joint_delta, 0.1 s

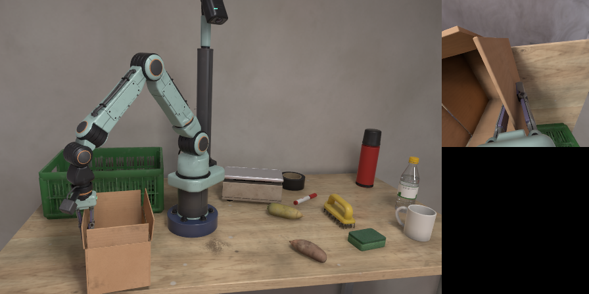R joints 90 32 -2 108 2 43 -58, -19 -366 131, -4 6 -100, -58 -82 -2, 4. Camera 630 -739 543, -56 79 -27, 81 59 3

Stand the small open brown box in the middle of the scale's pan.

R496453494483500564497496
